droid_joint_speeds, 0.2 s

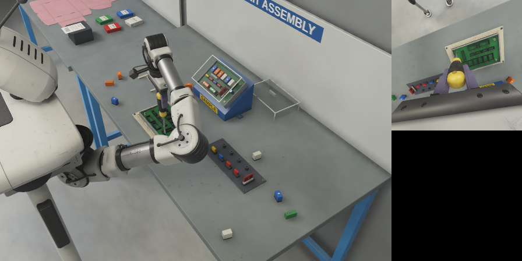R joints 46 108 -63 116 -61 105 -95, 596 109 197, 1 -1 -100, 11 99 -1, 31. Torso joints 554. Base. Camera 111 -853 1044, 40 62 -68, 83 -55 -1

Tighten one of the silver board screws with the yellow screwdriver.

[0.01, 0.01, -0.04, 0.01, 0.02, -0.05, -2.29, 0.80, -0.004, 0.000, 0.000, 0.00]
